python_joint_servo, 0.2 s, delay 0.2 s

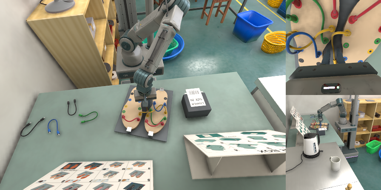R joints -64 47 -74 121 56 58 -43, 475 64 833, 0 0 -100, 3 -100 0, 20. Torso joints 423. Camera 884 64 1516, -57 -2 -82, 8 99 -8
arm.servo_j([-1.109, 0.825, -1.283, 2.107, 0.982, 1.019, -0.748])
arm.gripper.move(0.020)
torso.move(0.423)

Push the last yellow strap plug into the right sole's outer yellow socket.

arm.servo_j([-1.095, 0.837, -1.259, 2.113, 1.005, 1.001, -0.764])
